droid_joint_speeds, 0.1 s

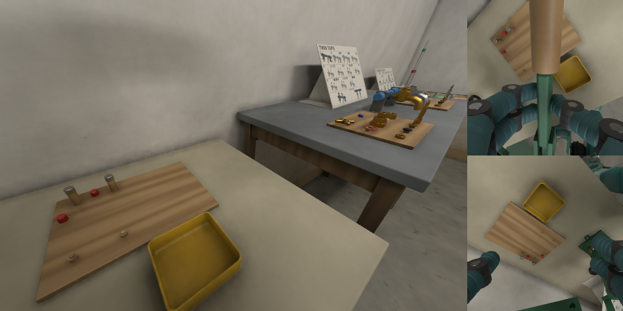R joints 110 63 -61 121 -64 80 97, 335 -46 403, 6 32 -95, -98 18 0, 89, tips 0 -54 146, 12 53 146, -12 53 147. L joints 131 42 -94 80 -60 101 -32, 455 81 420, -2 23 -97, -5 -97 -23, 5, tips 0 11 145, 12 -11 146, -12 -11 146. Torso joints 479. Base. Head 0 30. Camera 199 0 308, 87 0 -50, 0 -100 0

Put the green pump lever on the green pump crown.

[0.02, -0.04, -0.01, 0.00, -0.01, 0.00, 0.03, 0.29, 0.000, 0.000, 0.000, 0.000, 0.000, 0.000, 0.000, 0.000, 0.000, 0.00, 0.04, 0.00, 0.05, 0.00, -0.01, 0.01, 1.00, 0.000, 0.000, 0.000, 0.000, 0.000, 0.000, 0.000, 0.000, 0.000, 0.000, -0.006, 0.032, 0.17, 0.00, 0.00]
